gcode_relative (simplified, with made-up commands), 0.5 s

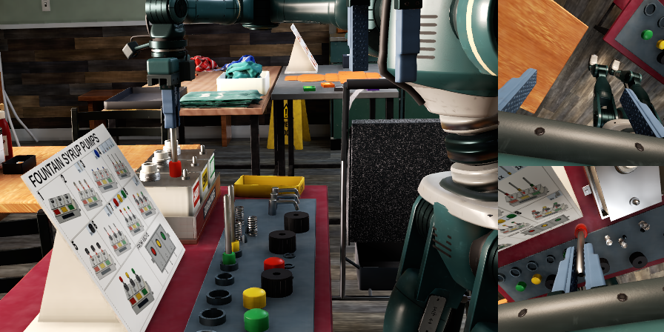R 450 -301 255, 0 0 -100, -49 -87 -1, 10. L 321 340 410, 0 0 -100, 0 -100 0, 110. Base. Camera 679 1116 499, -25 -94 -23, -96 26 -3

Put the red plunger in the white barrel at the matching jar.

T1 G91 G1 X25.9 Y-110.2 Z17.2 A-0.1 B0.0 C-4.8 S0.2
